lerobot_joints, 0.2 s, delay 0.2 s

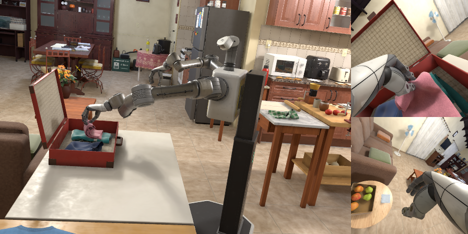R joints 70 79 -66 129 53 -74 79, 630 -286 273, 7 -1 -100, 99 -9 7, 43, tips 14 21 134, 25 80 136, 7 80 136, -11 81 131. L joints 66 63 -91 99 14 -66 110, 766 360 113, 34 17 -93, -83 -41 -38, 4, tips 16 -38 135, 27 -58 136, 7 -60 137, -11 -52 132. Torso joints 693. Base. Camera -295 1964 762, 30 -91 -29, -93 -34 11
{"right_j1.pos": 70.1, "right_j2.pos": 78.6, "right_j3.pos": -66.0, "right_j4.pos": 129.2, "right_j5.pos": 53.1, "right_j6.pos": -74.1, "right_j7.pos": 79.0, "right_grip.pos": 42, "right_thumb_x.pos": 13.7, "right_thumb_y.pos": 20.9, "right_thumb_z.pos": 134.4, "right_index_x.pos": 25.0, "right_index_y.pos": 80.5, "right_index_z.pos": 135.6, "right_middle_x.pos": 6.7, "right_middle_y.pos": 80.4, "right_middle_z.pos": 135.6, "right_ring_x.pos": -11.1, "right_ring_y.pos": 81.1, "right_ring_z.pos": 131.5, "left_j1.pos": 65.9, "left_j2.pos": 62.5, "left_j3.pos": -90.6, "left_j4.pos": 98.6, "left_j5.pos": 14.4, "left_j6.pos": -66.3, "left_j7.pos": 110.4, "left_grip.pos": 4, "left_thumb_x.pos": 16.4, "left_thumb_y.pos": -38.0, "left_thumb_z.pos": 134.8, "left_index_x.pos": 27.1, "left_index_y.pos": -57.6, "left_index_z.pos": 136.2, "left_middle_x.pos": 6.8, "left_middle_y.pos": -59.7, "left_middle_z.pos": 137.0, "left_ring_x.pos": -11.3, "left_ring_y.pos": -51.8, "left_ring_z.pos": 131.6, "t1.pos": 693.5, "forward.pos": 0.0, "left.pos": 0.0, "turn_left.pos": 0.0}

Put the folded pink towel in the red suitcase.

{"right_j1.pos": 70.1, "right_j2.pos": 78.6, "right_j3.pos": -66.0, "right_j4.pos": 129.2, "right_j5.pos": 53.1, "right_j6.pos": -74.1, "right_j7.pos": 79.0, "right_grip.pos": 42, "right_thumb_x.pos": 13.3, "right_thumb_y.pos": 20.7, "right_thumb_z.pos": 134.4, "right_index_x.pos": 24.9, "right_index_y.pos": 81.1, "right_index_z.pos": 135.5, "right_middle_x.pos": 6.7, "right_middle_y.pos": 80.3, "right_middle_z.pos": 135.5, "right_ring_x.pos": -11.1, "right_ring_y.pos": 81.7, "right_ring_z.pos": 131.4, "left_j1.pos": 63.9, "left_j2.pos": 60.6, "left_j3.pos": -90.6, "left_j4.pos": 94.8, "left_j5.pos": 9.4, "left_j6.pos": -65.3, "left_j7.pos": 112.7, "left_grip.pos": 0, "left_thumb_x.pos": 19.3, "left_thumb_y.pos": -62.5, "left_thumb_z.pos": 125.8, "left_index_x.pos": 22.4, "left_index_y.pos": -42.7, "left_index_z.pos": 129.9, "left_middle_x.pos": 5.6, "left_middle_y.pos": -49.5, "left_middle_z.pos": 132.5, "left_ring_x.pos": -11.3, "left_ring_y.pos": -51.3, "left_ring_z.pos": 131.5, "t1.pos": 693.5, "forward.pos": 0.1, "left.pos": 0.0, "turn_left.pos": 0.0}
